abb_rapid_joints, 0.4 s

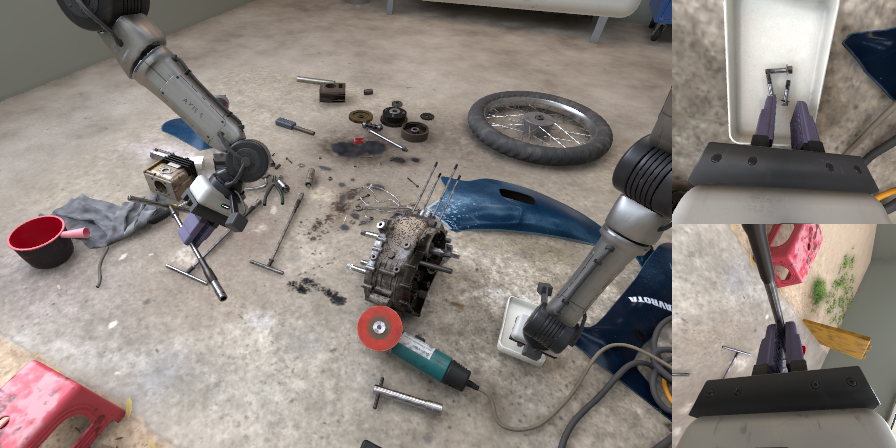R joints 21 65 -101 114 -27 -83 -130, 234 -413 342, 62 -45 -64, 51 -39 76, 8. L joints -7 14 -47 37 27 -46 14, 25 260 30, -42 8 -91, 19 98 0, 21. Torso joints 10. Base. Camera 626 -1 839, -69 -24 -68, -33 94 0
T_ROB_R: MoveAbsJ [20.7,64.6,-101.0,114.1,-26.6,-83.3,-129.7], vmax, fine, tool0;
T_ROB_R: g_MoveTo 8.4;
T_ROB_L: MoveAbsJ [-6.8,13.8,-46.9,37.0,26.9,-46.3,13.6], vmax, fine, tool0;
T_ROB_L: g_MoveTo 21.3;
Set_torso [10.4];
Set_base [0.0,0.0,0.0];

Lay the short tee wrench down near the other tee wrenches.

T_ROB_R: MoveAbsJ [20.8,64.7,-100.9,114.1,-26.6,-83.3,-129.8], vmax, fine, tool0;
T_ROB_R: g_MoveTo 0.0;
T_ROB_L: MoveAbsJ [-16.3,24.9,-46.6,68.6,17.8,-60.7,27.2], vmax, fine, tool0;
T_ROB_L: g_MoveTo 36.3;
Set_base [0.0,-0.1,0.0];
